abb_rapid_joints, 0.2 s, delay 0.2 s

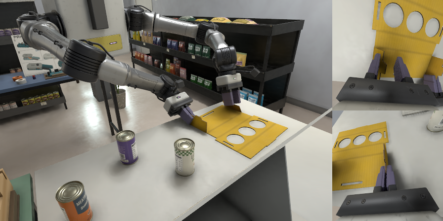R joints 82 3 -119 92 -160 83 119, 570 45 27, 86 -7 -50, -8 -100 0, 2. L joints 73 41 -85 88 -112 61 46, 636 218 52, 36 -17 -92, -8 -99 15, 36. Torso joints 284. Base. Camera 999 -463 411, -66 60 -46, 69 72 -6
T_ROB_R: MoveAbsJ [81.9,3.0,-119.0,92.3,-160.2,83.0,118.9], vmax, fine, tool0;
T_ROB_R: g_MoveTo 2.1;
T_ROB_L: MoveAbsJ [73.1,41.4,-85.2,87.5,-111.8,61.3,46.2], vmax, fine, tool0;
T_ROB_L: g_MoveTo 35.7;
Set_torso [284.3];
Set_base [0.0,0.0,0.0];

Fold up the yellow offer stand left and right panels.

T_ROB_R: MoveAbsJ [81.8,3.0,-119.0,92.3,-160.3,82.8,118.9], vmax, fine, tool0;
T_ROB_R: g_MoveTo 0.0;
T_ROB_L: MoveAbsJ [69.1,41.0,-83.1,85.6,-108.2,55.3,44.3], vmax, fine, tool0;
